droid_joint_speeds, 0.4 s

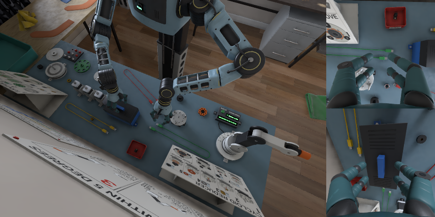R joints 42 3 -61 74 33 -83 -134, 493 39 912, 18 11 -98, -97 -16 -19, 59, tips 19 -38 130, 19 37 130, -19 38 131, -19 -37 131. L joints 61 73 -91 122 -132 62 -19, 426 294 949, 32 5 -95, 19 -98 1, 30, tips 19 23 131, 19 -24 130, -19 -23 131, -19 23 131. Torso joints 837. Base. Camera 628 463 1684, -32 -24 -92, -59 80 0

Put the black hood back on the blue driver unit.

[-0.28, 0.54, 0.14, 1.18, -0.05, -0.36, 0.24, 0.46, 0.000, 0.001, 0.003, 0.000, 0.000, 0.000, 0.000, 0.000, 0.000, 0.000, 0.000, 0.000, 0.00, 0.00, 0.00, 0.00, 0.00, 0.00, 0.00, 0.73, 0.000, 0.000, 0.000, 0.000, 0.000, 0.000, 0.000, 0.000, 0.000, 0.000, 0.000, 0.000, 0.000, 0.000, 0.000, 0.000]
